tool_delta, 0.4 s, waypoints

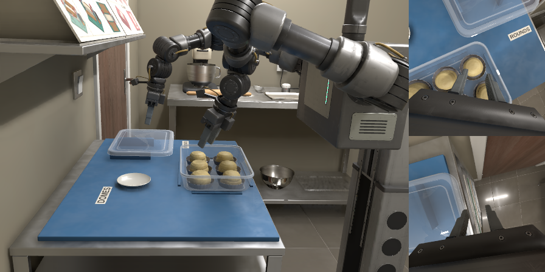R -208 356 1415, -21 98 -1, -6 0 100, 38. L 19 341 1103, -36 90 25, 57 0 82, 40. Base. Camera 430, 1 28 96, 100 -4 0

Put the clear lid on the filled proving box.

R500500500 L559436528513491470500 B500500500
